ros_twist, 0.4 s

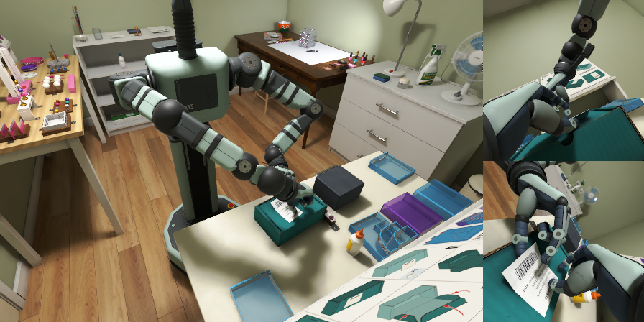R 559 167 80, 12 15 -98, -20 97 12, 13, tips 13 21 104, 13 58 105, 5 36 62, -8 34 56. L 505 134 89, 76 -46 -45, -56 -11 -82, 13, tips 13 -20 105, 13 -55 105, 6 -36 63, -8 -34 55. Base. Camera 946 -196 670, -71 31 -63, 41 91 0

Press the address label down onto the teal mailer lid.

right_twist: {linear: {x: 0.000, y: 0.000, z: 0.000}, angular: {x: 0.00, y: 0.00, z: 0.00}}
right_gripper: {position: 0.015}
right_thumb: {thumb_x: 0.000, thumb_y: 0.000, thumb_z: 0.000}
right_index: {index_x: 0.000, index_y: 0.000, index_z: 0.000}
right_middle: {middle_x: 0.000, middle_y: 0.000, middle_z: 0.000}
right_ring: {ring_x: 0.000, ring_y: 0.000, ring_z: 0.000}
left_twist: {linear: {x: -0.007, y: -0.001, z: 0.002}, angular: {x: 0.00, y: 0.00, z: 0.00}}
left_gripper: {position: 0.009}
left_thumb: {thumb_x: -0.001, thumb_y: -0.005, thumb_z: -0.001}
left_index: {index_x: 0.000, index_y: 0.000, index_z: 0.000}
left_middle: {middle_x: 0.000, middle_y: 0.000, middle_z: 0.000}
left_ring: {ring_x: 0.000, ring_y: 0.000, ring_z: 0.000}
cmd_vel: {linear: {x: 0.000, y: 0.000}, angular: {z: 0.000}}
